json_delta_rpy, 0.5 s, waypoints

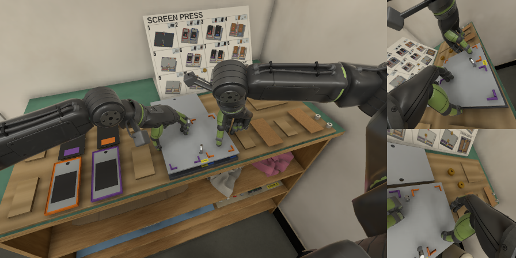R 423 -236 53, -16 16 -97, 61 -76 -23, 60, tips 15 9 125, 24 83 125, 6 84 125, -10 41 66, -21 39 60. L 467 -87 50, 5 -16 -99, -34 93 -16, 73, tips 14 -1 124, 24 -89 125, 7 -89 125, -10 -41 66, -22 -39 60. Base. Head -19 46. Camera 99 -28 469, 66 -22 -72, -32 -95 0

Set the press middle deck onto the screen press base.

{"right": {"position": {"x": 2.5, "y": 2.2, "z": -1.0}, "rotation": {"roll": 1.0, "pitch": -0.4, "yaw": 1.7}, "grip": 0.45, "thumb": {"thumb_x": 0.1, "thumb_y": 0.1, "thumb_z": 0.0}, "index": {"index_x": 1.0, "index_y": -21.0, "index_z": -3.0}, "little": {"little_x": 0.2, "little_y": 0.0, "little_z": 0.1}}, "left": {"position": {"x": -1.5, "y": 0.3, "z": 1.6}, "rotation": {"roll": -1.0, "pitch": 0.1, "yaw": 0.2}, "grip": 0.56, "thumb": {"thumb_x": 9.6, "thumb_y": -30.2, "thumb_z": -1.9}, "index": {"index_x": 0.0, "index_y": 0.2, "index_z": 0.0}, "middle": {"middle_x": 0.0, "middle_y": 0.1, "middle_z": 0.0}, "little": {"little_x": 0.2, "little_y": -0.1, "little_z": 0.0}}, "base": {"forward": 0.0, "left": -0.1, "turn_left": 0.0}}
